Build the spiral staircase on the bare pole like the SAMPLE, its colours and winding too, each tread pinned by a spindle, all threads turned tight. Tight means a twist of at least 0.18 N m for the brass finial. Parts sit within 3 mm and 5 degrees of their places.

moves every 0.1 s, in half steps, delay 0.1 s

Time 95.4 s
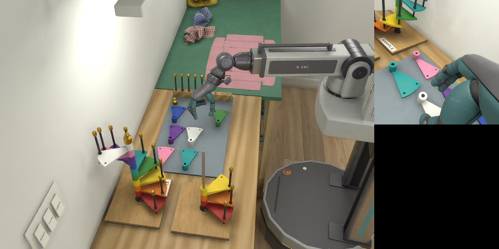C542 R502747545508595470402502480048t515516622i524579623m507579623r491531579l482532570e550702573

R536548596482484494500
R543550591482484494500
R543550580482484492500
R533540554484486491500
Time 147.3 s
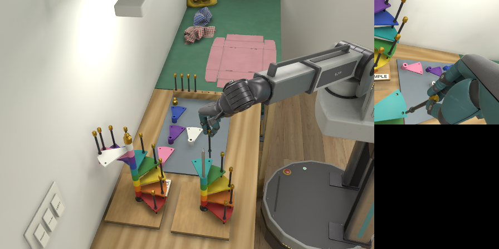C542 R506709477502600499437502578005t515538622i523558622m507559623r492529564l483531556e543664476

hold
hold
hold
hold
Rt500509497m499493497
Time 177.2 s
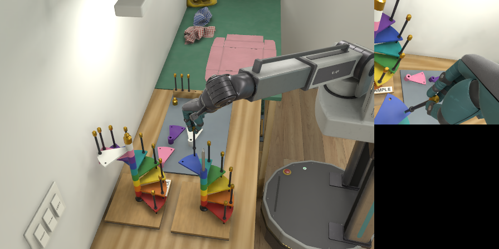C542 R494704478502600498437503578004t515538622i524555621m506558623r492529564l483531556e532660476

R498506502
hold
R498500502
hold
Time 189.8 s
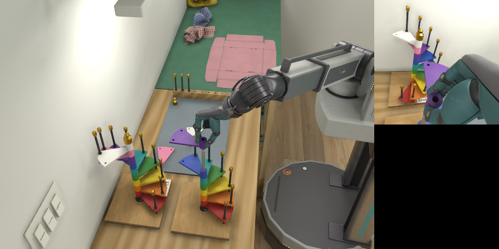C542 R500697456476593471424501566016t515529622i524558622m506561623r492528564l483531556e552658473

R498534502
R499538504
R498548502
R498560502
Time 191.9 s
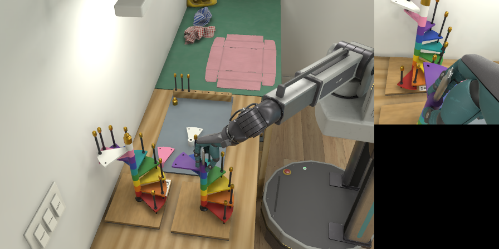C542 R500724456476593472424500565019t515527622i524560622m506563623r492528565l483531556e552682473

Ri500512501m500509500l500500508
Rt500498500i500508500l500499508
R504492509t500501500r500501504l500501507
R516480523l500501504
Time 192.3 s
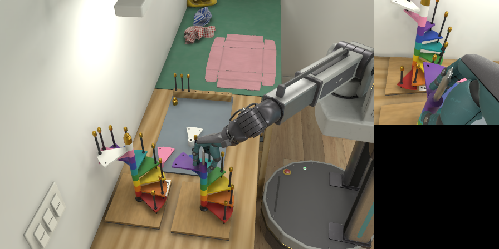C542 R500723456476593472424500565037t515521622i524572623m506572623r492529571l483530563e552682473

R526464541502504498500r500501503l500501503
R532446560503510495500r499501503
R528438578505512495500r499501503l500501502
R517442591507512494500r500501503l500501502
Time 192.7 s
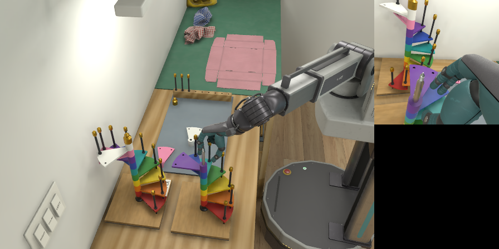C542 R505716464477594474427501568036t515522622i524573623m506573623r492531575l482531567e557675479

R505452602506514492500l500501502
R496464608506512492500r500500501l500501503
R488480611506512492500
R485492612505512495500
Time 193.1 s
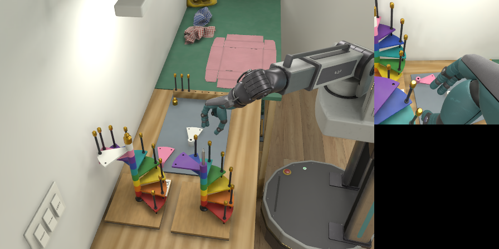C542 R508706485479596480433501574036t515522622i524573623m506573623r492531578l482532569e557666493

R483504613505512495500
R481512613505512495500
R480518611505510495500
R480522611505510493500
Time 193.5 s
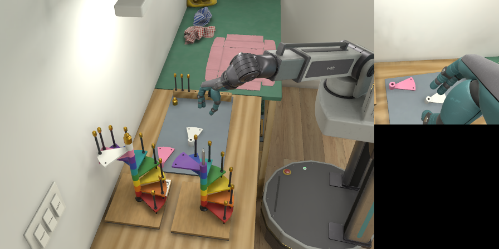C542 R504706509482597484440502580036t515522622i524573623m506573623r491531579l482532570e553665510

R480526609505510493500
R480530609505512495500
R482532609505512497500
R482532609503510495500
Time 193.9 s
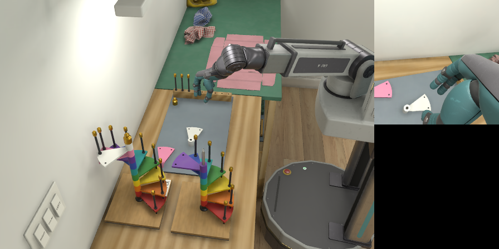C542 R501712532485598488446502584036t515522622i524573623m506573623r491531579l482532570e548670527

R481532607503510495500
R481532607503510495500
R483532606503510495500
R483534606503510495500
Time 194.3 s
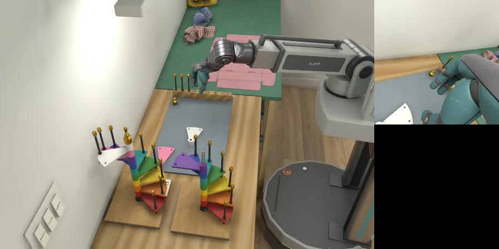C542 R497719555488599491452503588036t515522622i524573623m506573623r491531579l482532570e543675544

R482532609505510497500
R482532609505510497500
R482530609503510495500
R481530607503510495500
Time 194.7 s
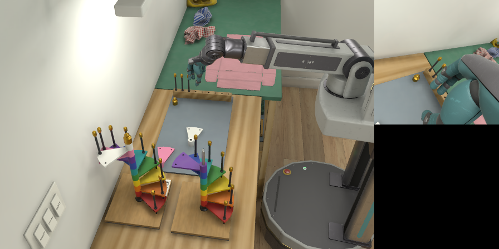C542 R494726579491599494459502591036t515522622i524573623m506573623r491531579l482532570e538681561

R482532609503510495500
R482530609503510495500
R481534605503512493500
R480538601503512493500
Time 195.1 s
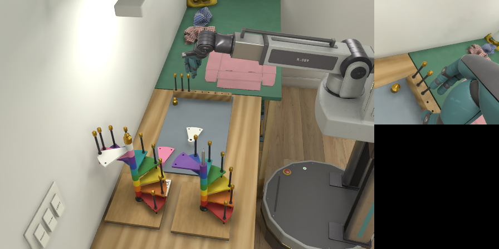C542 R490733602495600495466503594036t515522622i524573623m506573623r491531579l482532570e531686579

R483540586503512493500
R488540556503510493500
R492532527503508495500
R496518509
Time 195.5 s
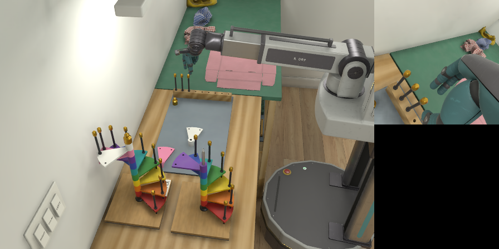C542 R487740619499600496473504596036t515522622i524573623m506573623r491531579l482532570e523692592

R498504502
hold
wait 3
R500500500
hold
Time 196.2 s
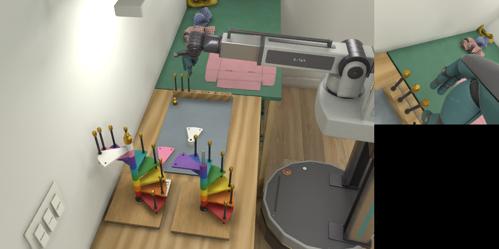C542 R487743621501600497476503597036t515522622i524573623m506573623r491531579l482532570e522694592

hold
hold
R498514502t500503500i500497500m500496500
R498528502t500505500i500494500m500495500
R500530502t500505500i500495500m500495500
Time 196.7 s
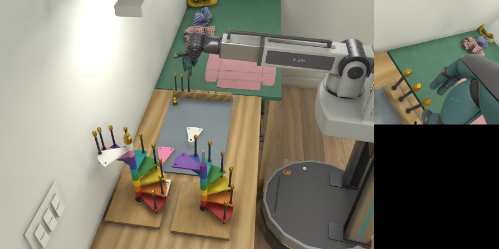C542 R487745620501600497476503597033t515523622i524571623m506571623r491531579l482532570e522695592

R500524502t500505500i500495500m500495500
R500516502t500504500i500495500m500495500
R498510502t500504500
R498506502t500503499m500498499r500500499
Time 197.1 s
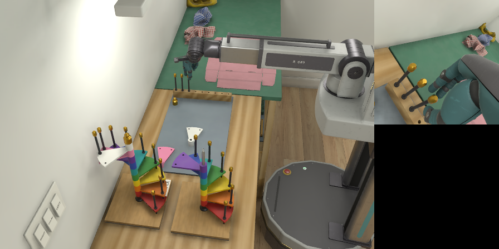C542 R487750620501600497476503597022t515529622i524565623m506565623r491531579l482532570e522699592

Rt501509497i499496499m500495498r500499497l501499499
Rt500499500i500499500m501500500r500500499l500500501
Rt500503499i500498499m500498499r500500499l501500500
Rt499497501i501501500m500501501r500500501l500501501
Rt500502501i500498500m500497501
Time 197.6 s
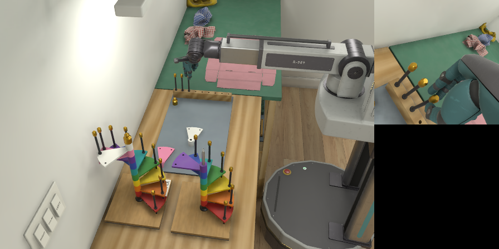C542 R487750621501600497476503597013t516534621i523562623m506562622r491531578l482532570e522700592

Ri500499500l500500501
Rt500504501i500498500m500496500r500500499
Rt500504500i500497499m500495500
Rt500505500i500496499m500495500
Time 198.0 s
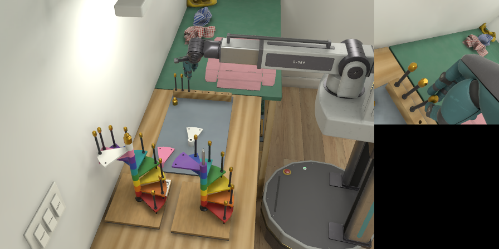C542 R487750621501600497476503597009t515535622i524560622m506558623r491531579l482532570e522700592

Rt499500500i500498500m500500499
Rt500504499i500504501m500498499
Rt500509497i499502501m499495498r500500497l501500499
Rt501513495i499499500m499492497r500499496l501499496
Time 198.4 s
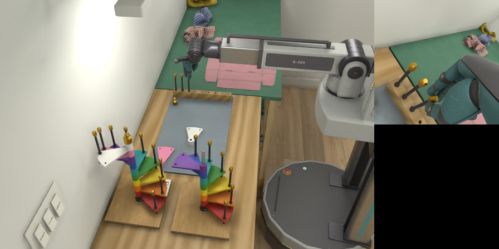C542 R487750621501600497476503597008t515536622i524560622m507558623r491531578l482532570e522700592

Rt501511496r500499496l502499496
Rt500507497m500495497r500499496l502499496
Rm500496498r500499496l502500496
Ri499496499r500499496l501499496
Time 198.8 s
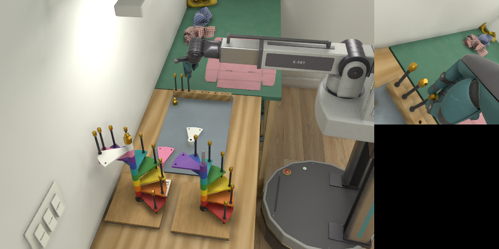C542 R487750621501600497476503597004t516539622i524561623m506555622r492530574l483531565e522700592

Rt500508497i499495499m500496499r500499496l501499496
Rr500499496l500499496
Rt499509497r500499496
Rm500495498r500499496l500501498
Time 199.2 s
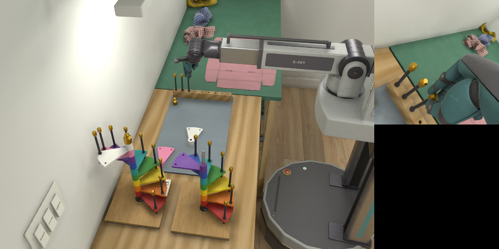C542 R487750621501600497476503597004t516539622i523560622m506555623r492529570l484530560e522700592

Rr500500496
R500496500t500510496r500500496l500501499
R500480500i499495499
R500462500r500500497
